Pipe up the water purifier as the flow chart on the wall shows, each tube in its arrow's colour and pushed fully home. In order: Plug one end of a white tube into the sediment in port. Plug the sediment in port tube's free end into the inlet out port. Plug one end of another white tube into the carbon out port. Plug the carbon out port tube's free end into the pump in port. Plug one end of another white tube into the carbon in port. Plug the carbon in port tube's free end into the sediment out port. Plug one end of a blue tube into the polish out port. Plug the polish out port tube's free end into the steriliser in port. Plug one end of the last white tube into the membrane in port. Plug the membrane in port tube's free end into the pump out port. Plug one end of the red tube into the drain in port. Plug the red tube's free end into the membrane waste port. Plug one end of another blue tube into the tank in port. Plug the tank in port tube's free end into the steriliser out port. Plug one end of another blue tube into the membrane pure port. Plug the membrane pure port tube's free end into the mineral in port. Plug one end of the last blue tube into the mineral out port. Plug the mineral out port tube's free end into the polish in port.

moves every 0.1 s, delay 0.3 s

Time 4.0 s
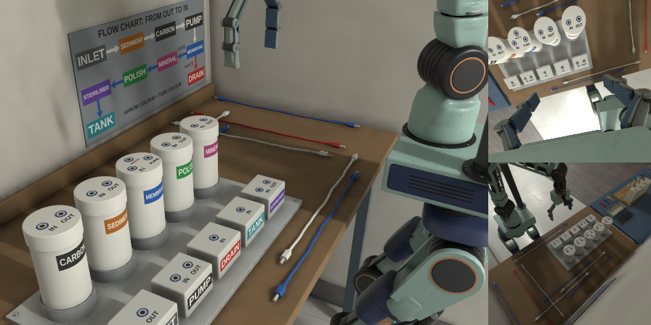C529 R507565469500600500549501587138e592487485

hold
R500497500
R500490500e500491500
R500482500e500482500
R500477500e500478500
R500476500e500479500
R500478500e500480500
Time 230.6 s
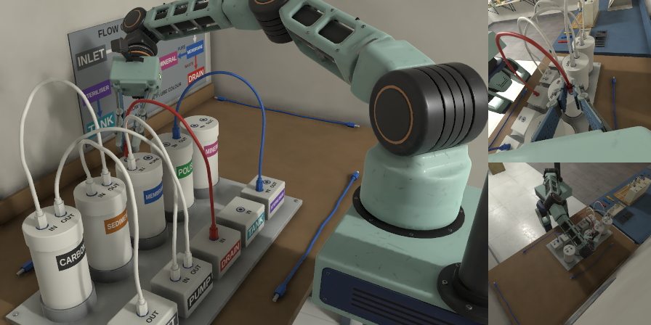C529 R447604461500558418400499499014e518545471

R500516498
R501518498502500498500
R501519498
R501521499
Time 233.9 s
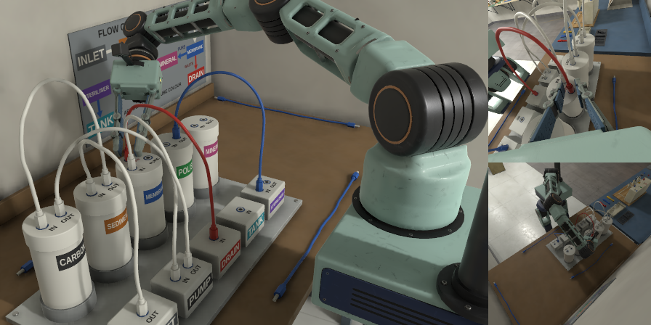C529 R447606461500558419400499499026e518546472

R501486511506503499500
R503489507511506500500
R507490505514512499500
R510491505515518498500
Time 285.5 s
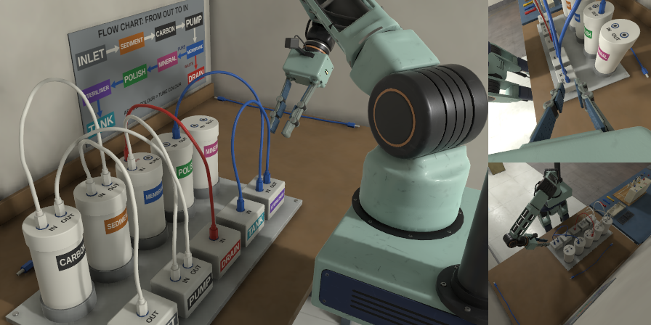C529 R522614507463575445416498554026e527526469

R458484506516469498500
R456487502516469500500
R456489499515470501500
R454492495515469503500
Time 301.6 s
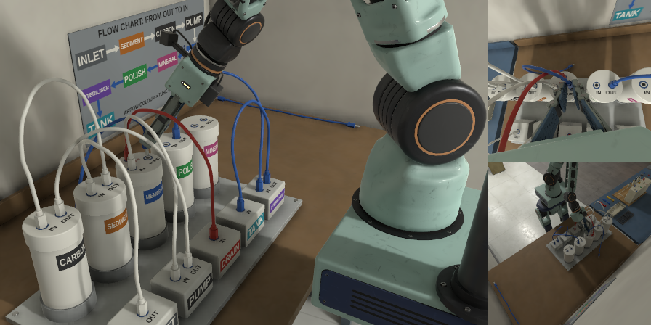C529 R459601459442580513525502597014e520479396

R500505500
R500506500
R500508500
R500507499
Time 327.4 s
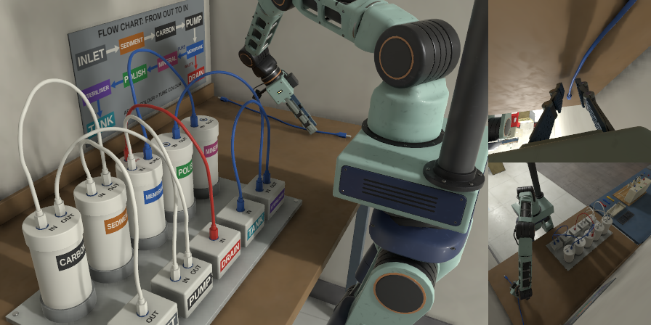C529 R552653593563577494510500599028e528544532

R527501499499507494500
R518501500499505496500
R510501500
R504500500
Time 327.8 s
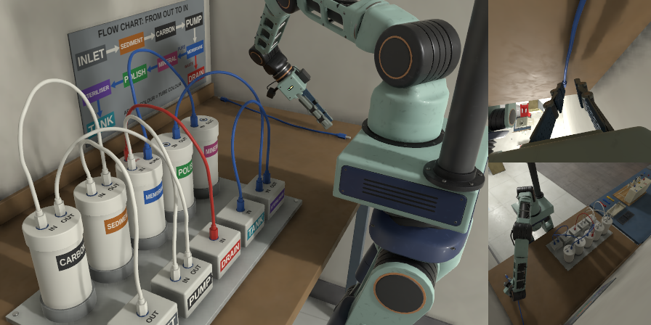C529 R565649592569571485521500598026e532546535

R501500500
hold
hold
hold
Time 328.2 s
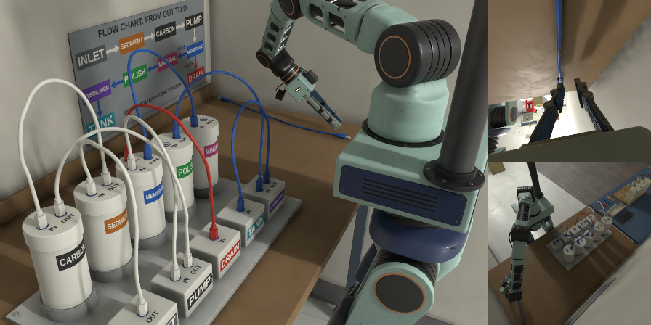C529 R570649592570568481526500597026e534549536

R501501497500505500496
R502502493500509500500
R503502492500511500500
R503501492500512499500
R503502492500512499500
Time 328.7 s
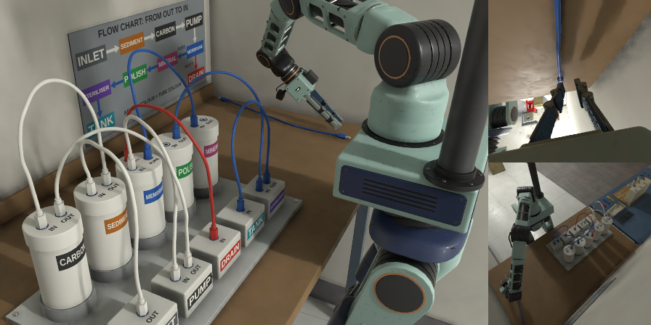C529 R570649591570568479528500596026e535550537

R503504492500510500500
R501509495500506500500
R500514498
R500514500
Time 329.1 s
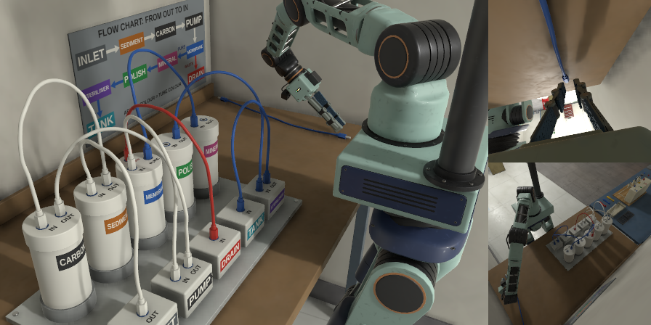C529 R571650588567568469542500591022e539554539

R501509500
R500505500
R500504500500500501478
hold
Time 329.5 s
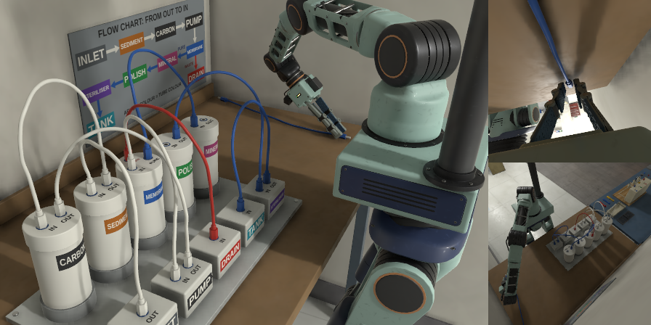C529 R572655587564568464549500587022e540560540

hold
hold
hold
hold
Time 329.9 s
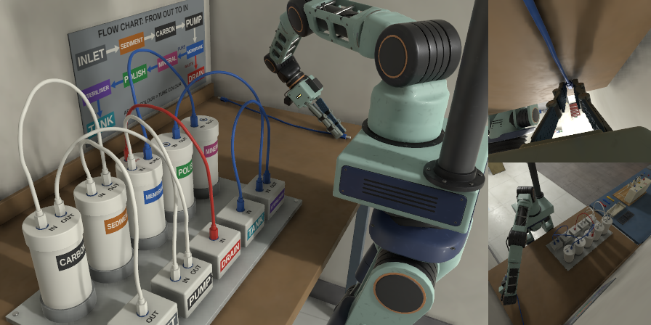C529 R572655587564568464549500587015e541560540

hold
hold
R499496498
R499488498501499502500
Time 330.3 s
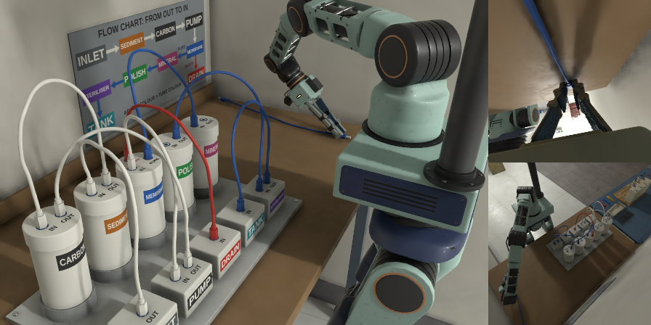C529 R572655587564568464549500587014e541560540

R498483496503496505500
R496482491504494508500
R491478484504493510500
R485472478505491513500
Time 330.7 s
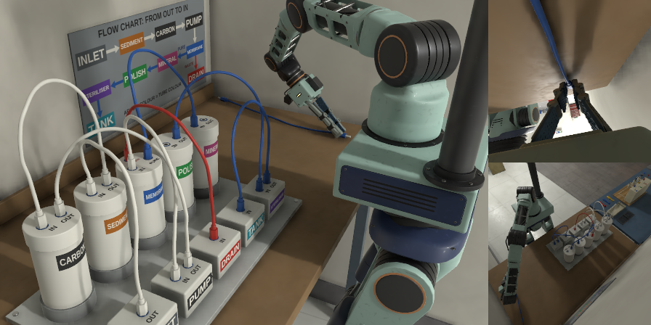C529 R572653587564569465548500587014e540556540

R478468473505489516500
R473466469505488517500
R468466467504487518500
R463468466503487520500
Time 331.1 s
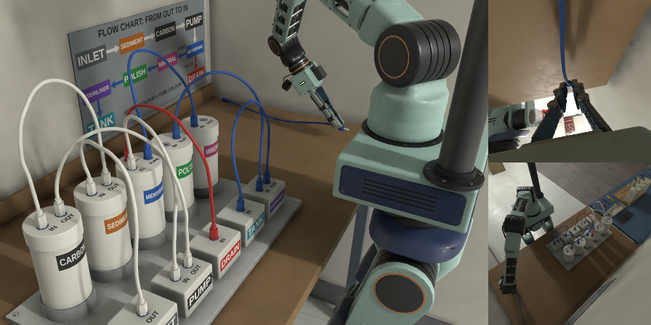C529 R569646582558578475540500591014e537529533

R459470466502487521500
R456472467501487521500
R454475468500487521500
R453477469499487521500
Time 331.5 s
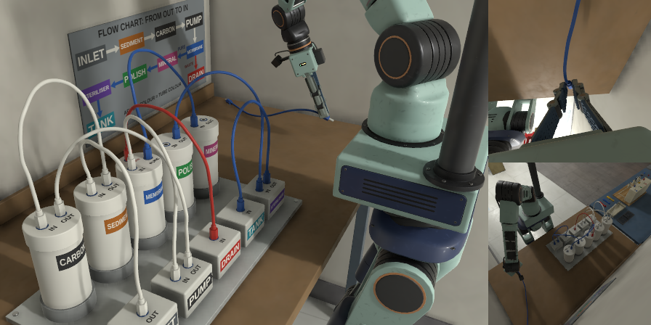C529 R554630567535594494519500598014e544499515

R452478469498487521500
R451479468497487521500
R451481467496488520500
R452481466495488519500
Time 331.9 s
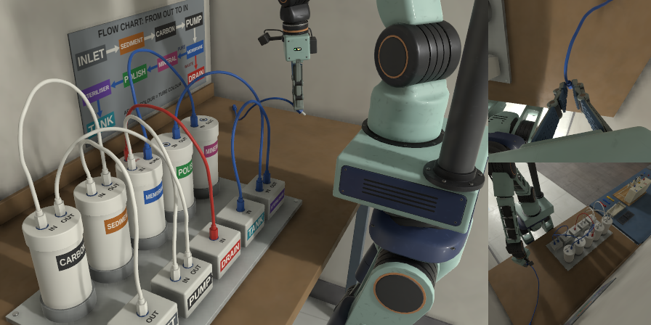C529 R538619554509600500501500600014e556483500

R452481465495488519500
R453481464494489518500
R454481462493489518500
R456480462492489518500e505500502
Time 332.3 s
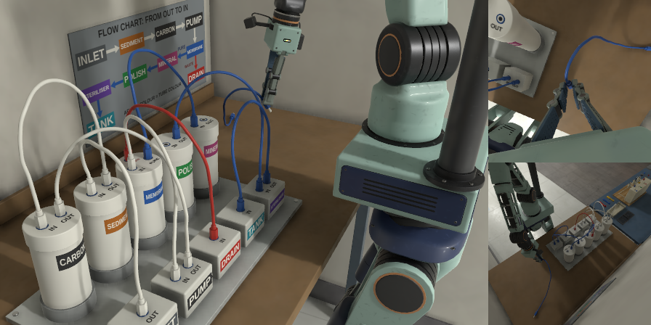C529 R514610538478597495480500598014e565478493

R459481464492489517500
R464482466492490516500
R473485473492491514500
R481489480493492512500
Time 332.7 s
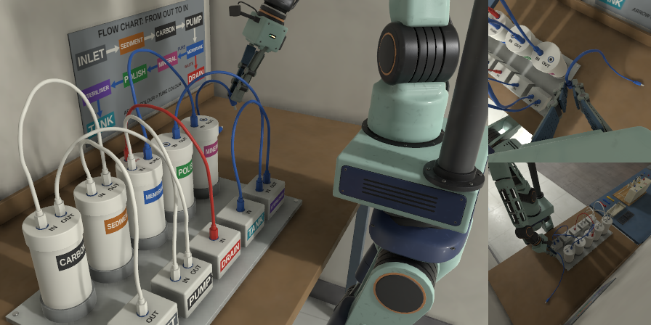C529 R495601522456588482464501593014e568477491

R489501489495495508500
R495511496497498504500
R498511499
R500505501
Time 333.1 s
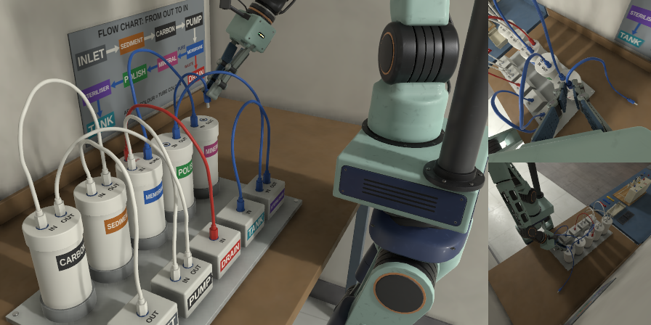C529 R484596511445578469452501588014e569479495

hold
hold
hold
hold
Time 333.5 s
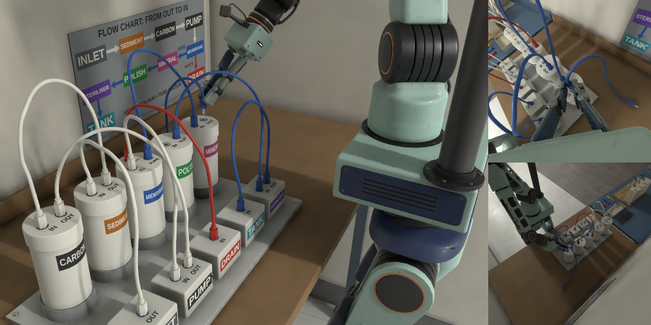C529 R482599509442573464449502586014e569482501

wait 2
R500502500
R499503500
R499504500
R499504501
R500505501501500501500
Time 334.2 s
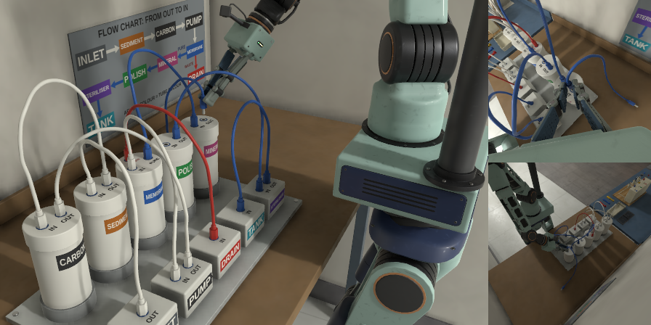C529 R482599509442573465449501586014e569482501

R500505501
R500505500
R499505500
R500505500
